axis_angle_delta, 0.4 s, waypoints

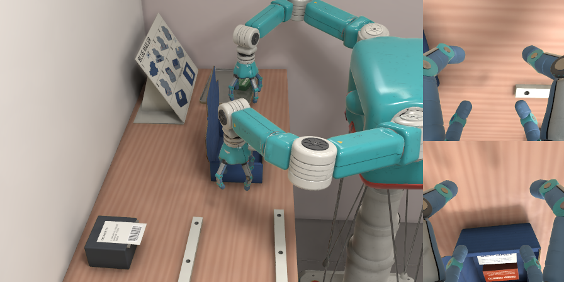R 462 -246 1015, 1 1 -100, -59 81 0, 97, tips 0 -55 123, 56 0 123, 0 55 123, -55 0 123. L 475 223 1014, 1 -1 -100, -68 73 -1, 80, tips 0 47 123, 46 0 123, 0 -46 123, -46 0 123. Base. Camera 411 1330 1928, 9 -81 -58, -100 -8 -4

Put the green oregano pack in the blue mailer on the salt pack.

right position: 0.5 -14.7 -1.2; rotation: -0.03 0.03 -1.00 5.4; gripper: 9.7; thumb: 0.0 -0.1 0.0; index: 0.0 0.0 0.0; middle: 0.0 0.0 0.0; ring: 0.0 0.0 0.0
left position: 0.0 0.0 0.0; gripper: 8.0; thumb: 0.0 0.0 0.0; index: 0.0 0.0 0.0; middle: 0.0 -0.1 0.0; ring: 0.0 0.0 0.0
